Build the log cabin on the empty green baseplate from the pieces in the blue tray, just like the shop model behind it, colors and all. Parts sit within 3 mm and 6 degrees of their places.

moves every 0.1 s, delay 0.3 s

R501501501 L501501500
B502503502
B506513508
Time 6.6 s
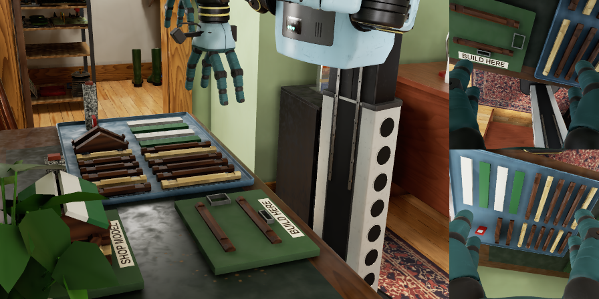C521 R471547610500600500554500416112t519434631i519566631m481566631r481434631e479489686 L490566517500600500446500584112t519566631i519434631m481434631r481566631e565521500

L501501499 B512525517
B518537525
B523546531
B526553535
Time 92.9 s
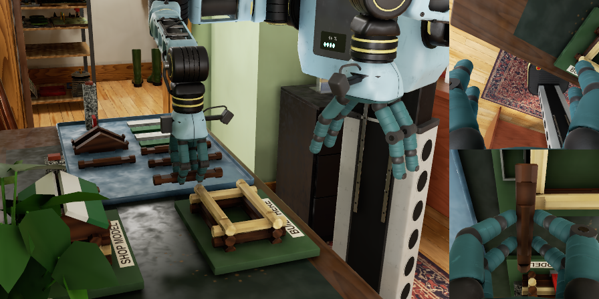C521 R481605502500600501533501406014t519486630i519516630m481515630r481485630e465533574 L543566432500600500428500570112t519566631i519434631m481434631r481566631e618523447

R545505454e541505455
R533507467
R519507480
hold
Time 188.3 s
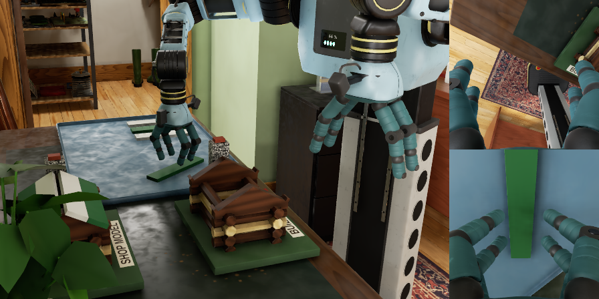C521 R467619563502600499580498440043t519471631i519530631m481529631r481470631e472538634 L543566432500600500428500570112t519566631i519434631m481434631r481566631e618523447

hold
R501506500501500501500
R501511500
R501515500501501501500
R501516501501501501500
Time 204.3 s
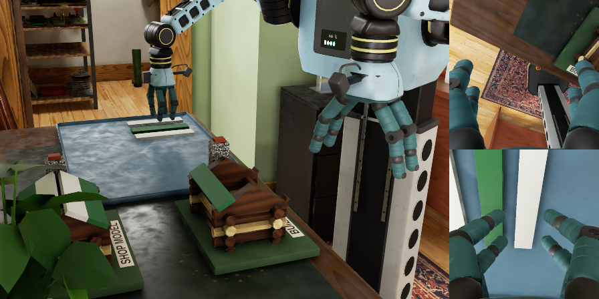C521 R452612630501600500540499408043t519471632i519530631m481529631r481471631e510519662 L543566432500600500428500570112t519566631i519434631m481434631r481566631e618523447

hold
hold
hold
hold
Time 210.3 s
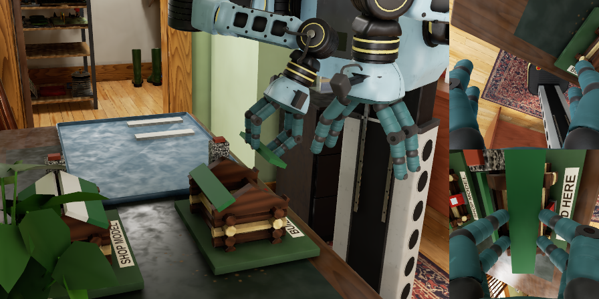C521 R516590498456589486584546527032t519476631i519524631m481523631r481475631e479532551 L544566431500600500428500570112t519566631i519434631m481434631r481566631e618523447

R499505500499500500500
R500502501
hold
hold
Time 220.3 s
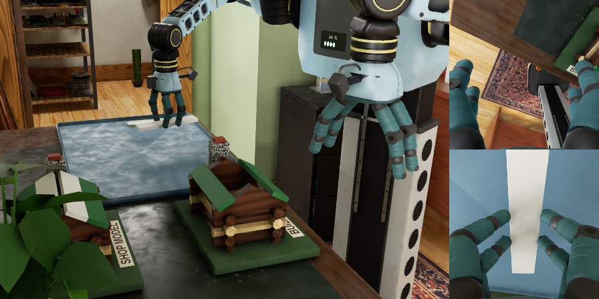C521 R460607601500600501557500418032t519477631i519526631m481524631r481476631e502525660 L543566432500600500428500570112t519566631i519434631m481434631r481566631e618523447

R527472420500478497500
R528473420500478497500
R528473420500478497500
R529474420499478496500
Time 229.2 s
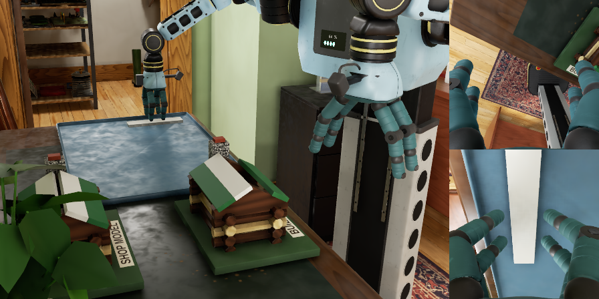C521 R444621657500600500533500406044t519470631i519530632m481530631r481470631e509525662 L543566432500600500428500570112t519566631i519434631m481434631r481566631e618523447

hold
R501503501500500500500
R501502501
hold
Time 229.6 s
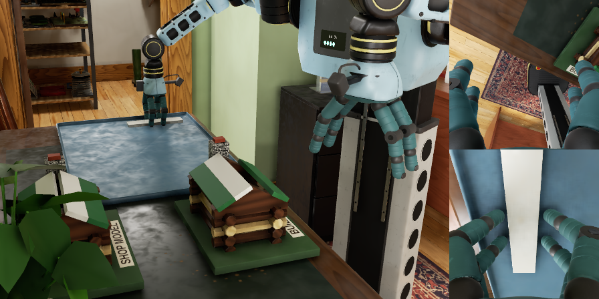C521 R444625657500600500532500405044t519470631i519530631m481530631r481470631e507527662 L543566432500600500428500570112t519566631i519434631m481434631r481566631e618523447

hold
Rt500505500i500494500m500495500r500505500
hold
Rt500505500m500495500
Rt500505500i500494500m500495500r500506500
R501502501t500505500i500494500m500495500r500506500
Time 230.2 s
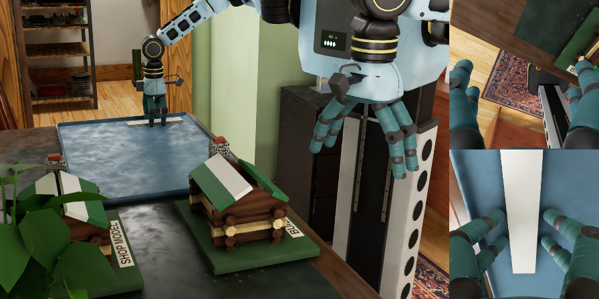C521 R444625657500600500532500405042t519471631i519530631m481529631r481470631e506527662 L543566432500600500428500570112t519566631i519434631m481434631r481566631e618523447

Rt500500499m500499500
Ri500493499r500501499
Rt500504499i500494498m500494498r500506498
Ri500493498m500492498r500507498
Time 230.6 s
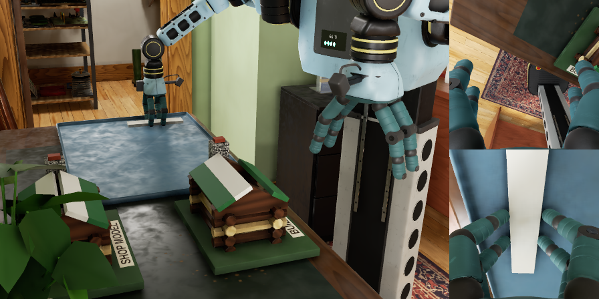C521 R444625656500600500532500405035t519477631i519528632m481525632r481475632e506527662 L544566432500600500428500570112t519566631i519434631m481434631r481566631e618523447

hold
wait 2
R501494500
R502486497500499500500
R505478481500496500500
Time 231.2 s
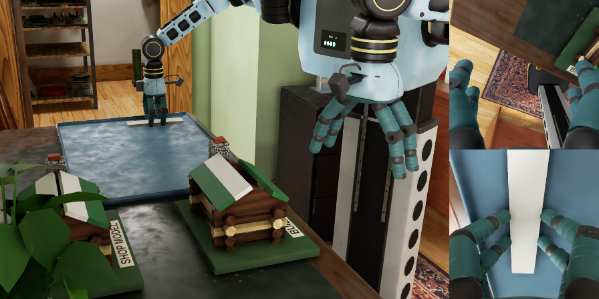C521 R444625656500600500532500405032t519478631i519526631m481524631r481476631e506527662 L543566432500600500428500570112t519566631i519434631m481434631r481566631e618523447

R509473462500492500500
R514473443500489500500e510489502
R517474431500486500500
R520476425500485500500
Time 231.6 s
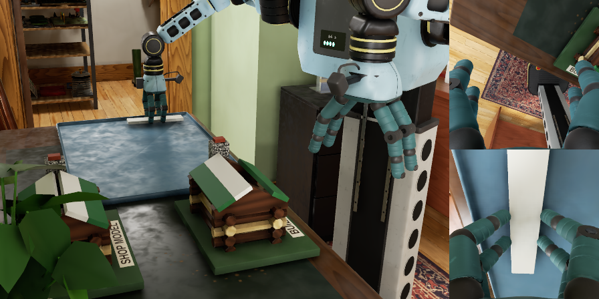C521 R445621655500600500534500406032t519477631i519526631m481524631r481476631e508525662 L543566432500600500428500570112t519566631i519434631m481434631r481566631e618523447

R522477423500484500500
R524477422499484500500e490499496
R525477422499483500500e485503495
R526477422499483500500e478506492
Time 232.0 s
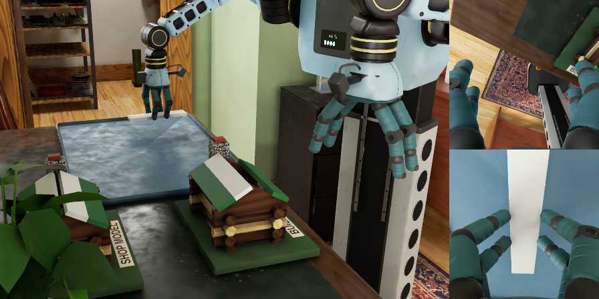C521 R449613635500600500546500411032t519477631i519526631m481524631r481476631e510522662 L543566432500600500428500570112t519566631i519434631m481434631r481566631e618523447

R526477422499483500500e470510489
R527478423499483500500
R527477423499483500500
R527477423500482500500
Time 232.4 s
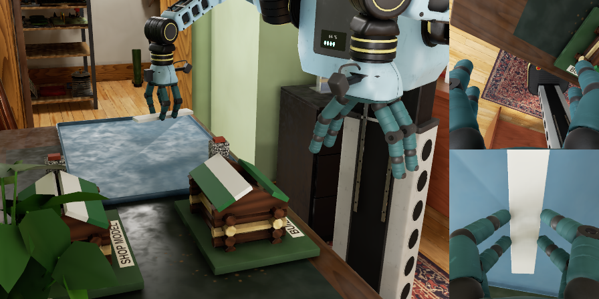C521 R456605610499600501561501421032t519477631i519526631m481524631r481476631e506522661 L543566432500600500428500570112t519566631i519434631m481434631r481566631e618523447

R528477423500482500500
R529477424499482500500
R530476424499482501500
R530476425499481501500
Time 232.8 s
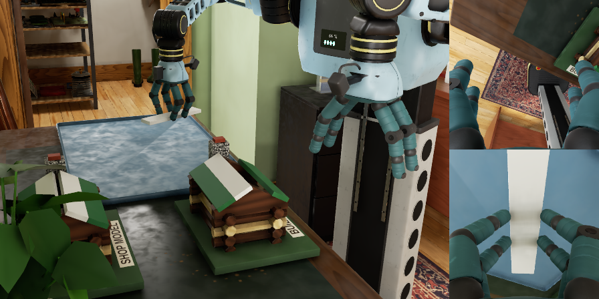C521 R464597585499600501575501434032t519478631i519526631m481524631r481476631e492526654 L543566432500600500428500570112t519566631i519434631m481434631r481566631e618523447

R530476425499481502500
R531477425499481502500e461509417
R532477425498480503500
R533477426498479504500
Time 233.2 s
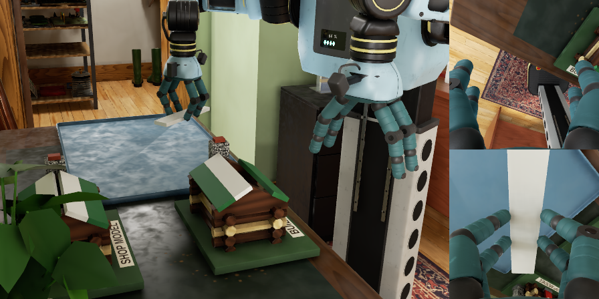C521 R473590560498600501587502451032t519477631i519526631m481524631r481476631e473533636 L543566432500600500428500570112t519566631i519434631m481434631r481566631e618523447

R534478426499479505500
R535479426499478506500
R537481426499477508500
R539484426498475511500
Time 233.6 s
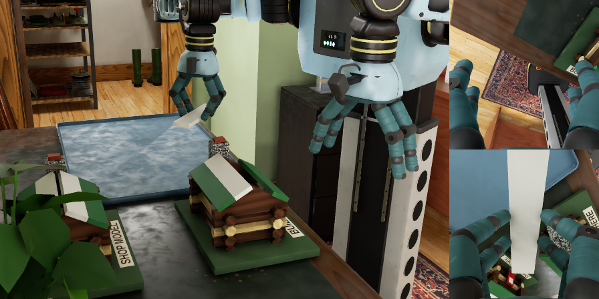C521 R482582536495600499596504471032t519477631i519526631m481524631r481476631e462536609 L543566432500600500428500570112t519566631i519434631m481434631r481566631e618523447

R540490428498474513500e527484417
R540502436498473517500e532485427
R537516448499474519500
R528535467499478517500
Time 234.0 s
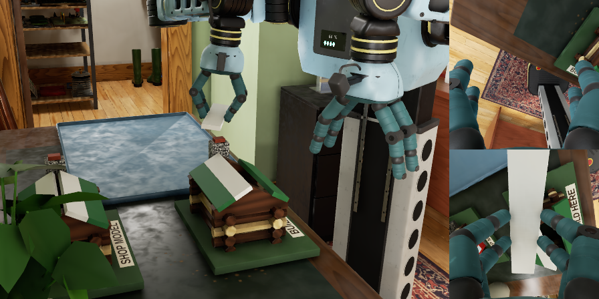C521 R493575511488599497599512496032t519477631i519526631m481524631r481476631e464534579 L543566432500600500428500570112t519566631i519434631m481434631r481566631e618523447

R518547483499484513500
R509546495499490508500
R503537501
R501522502
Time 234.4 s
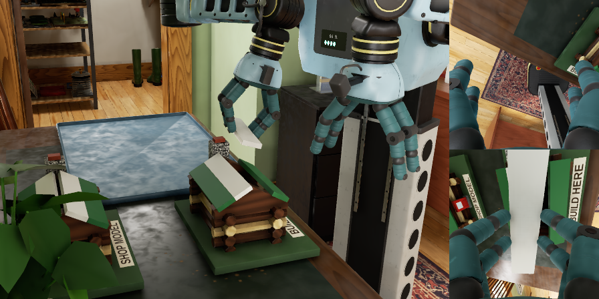C521 R505578493471595492592530523032t519478631i519526631m481524631r481476631e474531558 L544566431500600500428500570112t519566631i519434631m481434631r481566631e618523447

hold
hold
hold
hold
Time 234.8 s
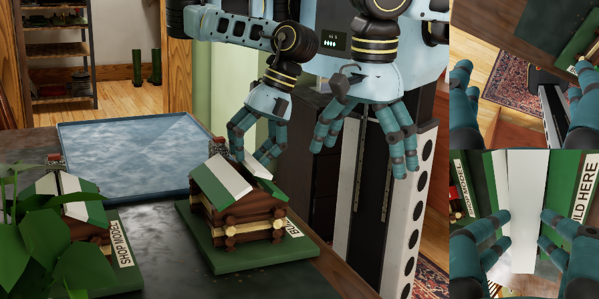C521 R507590491465593489588537531032t519478631i519526631m481524631r481476631e476536555 L544566432500600500428500570112t519566631i519434631m481434631r481566631e618523447

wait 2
R499501502
R499502503
hold
R499501502
hold
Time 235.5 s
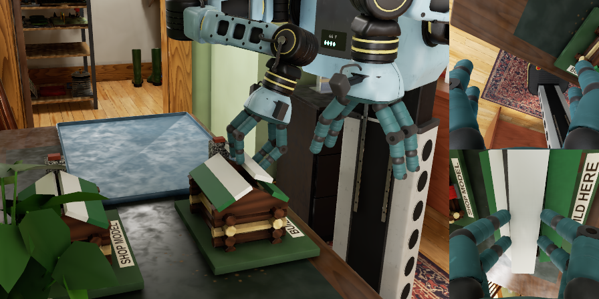C521 R507591491465593488588537531032t519478631i519526631m481524631r481476631e476536555 L544566432500600500428500570112t519566631i519434631m481434631r481566631e618523447

hold
R500502500500498501500
R500505500500497502500
R500507500500497502500
R500508501500498501500
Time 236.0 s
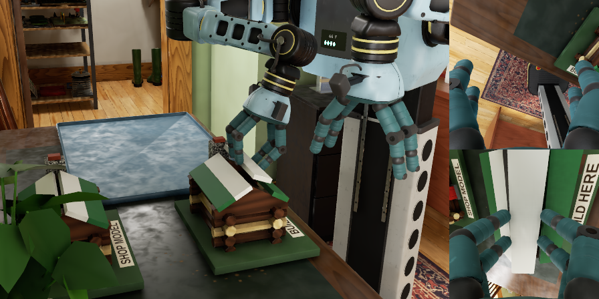C521 R507591491465593488588537531032t519478631i519526631m481524631r481476631e476536555 L544566432500600500428500570112t519566631i519434631m481434631r481566631e618523447

R501507501
R501506501
hold
hold
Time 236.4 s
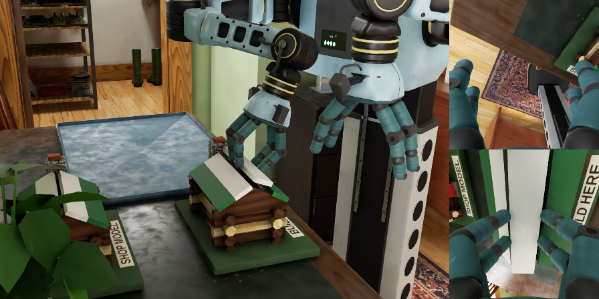C521 R507593491464592487586538534032t519478631i519526631m481524631r481476631e476537555 L544566432500600500428500570112t519566631i519434631m481434631r481566631e618523447

hold
hold
Rt500502499i500497499m500497499r500503499
Rt500501500i500501500m500501500r500501500
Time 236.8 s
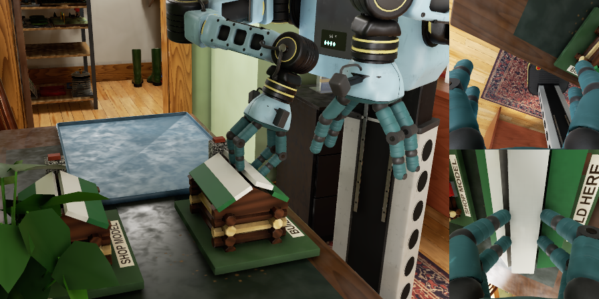C521 R507594491464592487586538534033t519477631i519526631m481524631r481476631e476537555 L544566432500600500428500570112t519566631i519434631m481434631r481566631e618523447

Rt500498500i500502500m500502500r500498500
Rt500495500i500504500m500504500r500496500
Rt500493500i500505500m500505500r500494500
Ri500502500m500504500r500496500
Rm500502500
R500501502i500499500
R501497503
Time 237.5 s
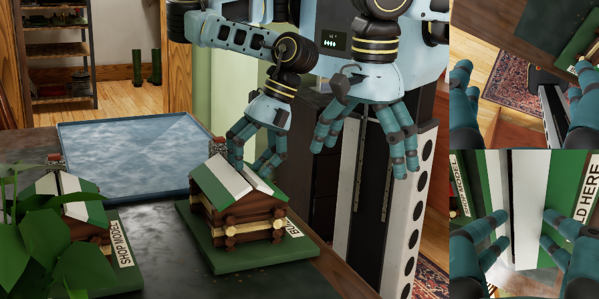C521 R507594491464592487586538534041t519473631i519530631m481528631r481472631e476537555 L544566432500600500428500570112t519566631i519434631m481434631r481566631e618523447

R504490504501500499500
R506476506503500493500
R507460509506500483500
R507450512508500476500
R506449513509500474500
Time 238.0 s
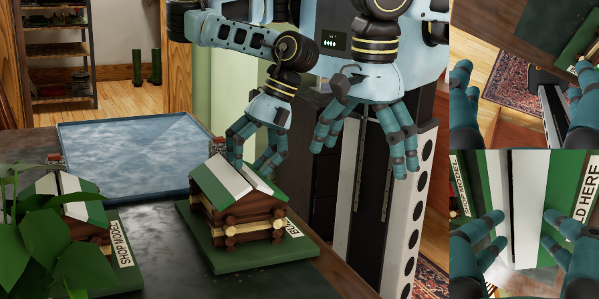C521 R508593491464592487586538534044t519470631i519530631m481530631r481470631e476537555 L544566432500600500428500570112t519566631i519434631m481434631r481566631e618523447

R505459512508500477500
R504475509506500483500e495493507
R503489506504500489500
R502496504
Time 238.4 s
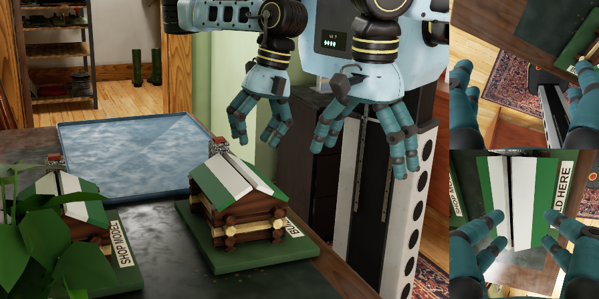C521 R510580494484599495592517536044t519470631i519530631m481530631r481470631e473534558 L544566432500600500428500570112t519566631i519434631m481434631r481566631e618523447

hold
hold
hold
R499494506500502500500t500494500i500506500m500506500r500494500
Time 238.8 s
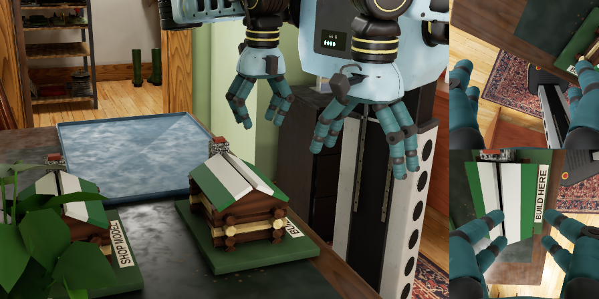C521 R512573496500600500593500536044t519470631i519530631m481530631r481470631e472533560 L544566432500600500428500570112t519566631i519434631m481434631r481566631e618523447

R498486514500506500500t500482500i500518500m500518500r500482500e495485509
R495477533500516500500t500474500i500527500m500527500r500472500e486477526
R492472551500526500500t500479500r500477500e481477539
R490474564500533500500e479482550
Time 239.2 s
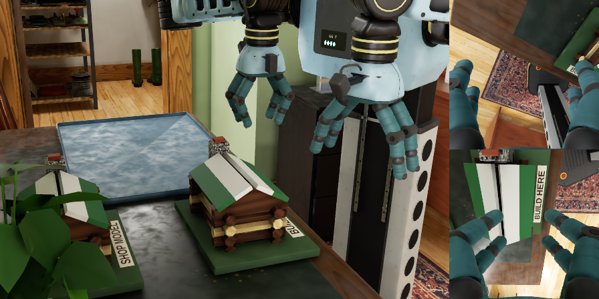C521 R512572497500600500594500535050t519467631i519533631m481533631r481468631e472532561 L544566432500600500428500570112t519566631i519434631m481434631r481566631e618523447

R490480567500534500500
R492492554500527500500
R495501537501519500500
R498505520
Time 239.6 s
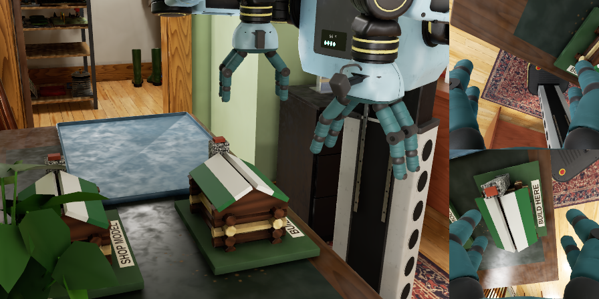C521 R509564512500600499600500509097t519443631i519556632m481556632r481443632e467526571 L544566432500600500428500570112t519566631i519434631m481434631r481566631e618523447

hold
R500503504
hold
hold
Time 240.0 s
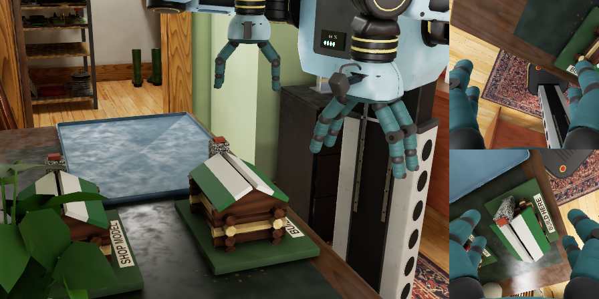C521 R508563524500600499599500488099t519442631i519557631m481557631r481442631e463526583 L544566432500600500428500570112t519566631i519434631m481434631r481566631e618523447

hold
hold
hold
hold
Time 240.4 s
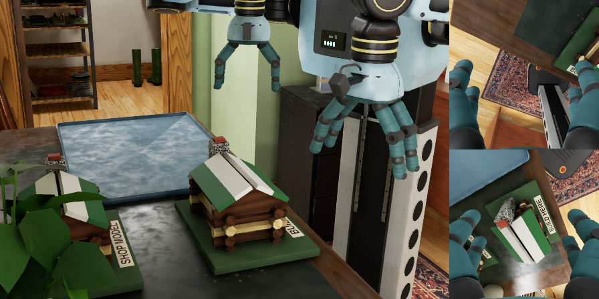C521 R507563524500600500599500487099t519442631i519557631m481557631r481442631e463526584 L544566432500600500428500570112t519566631i519434631m481434631r481566631e618523447

hold
hold
hold
hold
